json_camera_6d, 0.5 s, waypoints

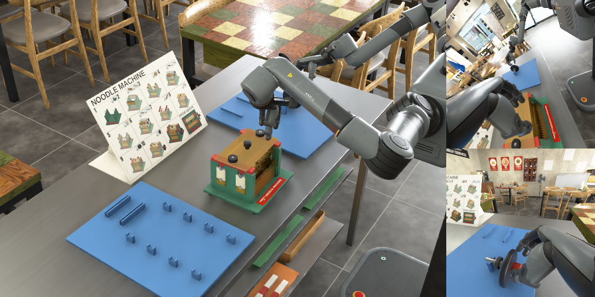R 286 -245 2153, -37 92 12, -77 -38 52, 38, tips 17 19 123, 26 74 125, 6 74 125, -15 74 121. L 133 -54 1593, 1 81 58, -27 56 -78, 40, tips 17 -18 124, 26 -74 125, 6 -75 125, -15 -76 121. Base. Camera 1172, 0 -81 -59
{"right": {"position": [0.286, -0.245, 2.153], "rotation": [-0.520, -0.105, -0.848, -0.768, -0.377, 0.517], "gripper": 0.038, "thumb": [0.017, 0.019, 0.123], "index": [0.026, 0.074, 0.125], "middle": [0.006, 0.074, 0.125], "ring": [-0.015, 0.074, 0.121]}, "left": {"position": [0.133, -0.054, 1.593], "rotation": [0.963, 0.154, -0.223, -0.271, 0.563, -0.781], "gripper": 0.040, "thumb": [0.017, -0.018, 0.124], "index": [0.026, -0.074, 0.125], "middle": [0.006, -0.075, 0.125], "ring": [-0.015, -0.076, 0.121]}, "base": [0.000, 0.000, 0.000]}

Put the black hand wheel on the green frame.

{"right": {"position": [0.282, -0.211, 2.175], "rotation": [-0.520, -0.105, -0.848, -0.768, -0.378, 0.517], "gripper": 0.038, "thumb": [0.017, 0.019, 0.123], "index": [0.026, 0.074, 0.125], "middle": [0.006, 0.074, 0.125], "ring": [-0.015, 0.074, 0.121]}, "left": {"position": [0.133, -0.054, 1.593], "rotation": [0.963, 0.153, -0.223, -0.271, 0.562, -0.781], "gripper": 0.040, "thumb": [0.018, -0.019, 0.124], "index": [0.026, -0.074, 0.125], "middle": [0.006, -0.075, 0.125], "ring": [-0.015, -0.076, 0.121]}, "base": [0.000, 0.000, 0.000]}
